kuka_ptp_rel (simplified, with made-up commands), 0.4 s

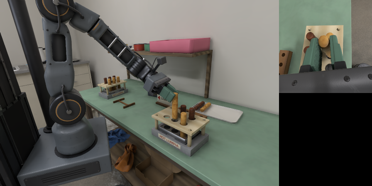R joints -13 -1 137 -82 54 -52, 436 -67 945, 50 -71 -50, -82 -57 0, 18. Torso joints 383. Base. Camera 190 -555 1155, 23 91 -34, 96 -26 -7

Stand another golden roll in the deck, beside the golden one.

PTP_REL {A1 -0.24, A2 6.86, A3 2.00, A4 -6.71, A5 -0.30, A6 11.36}
GRIP(17.0)
